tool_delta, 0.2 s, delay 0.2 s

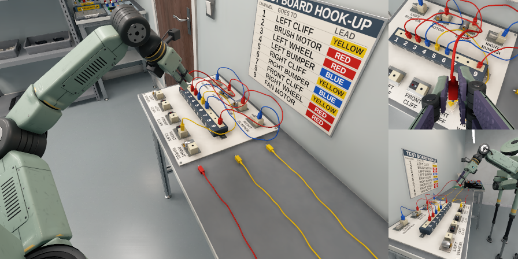R -49 359 635, 39 81 44, 75 0 -66, 12. Base. Camera 593, -3 66 75, 100 4 0

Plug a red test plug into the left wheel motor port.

R505384503489530510488
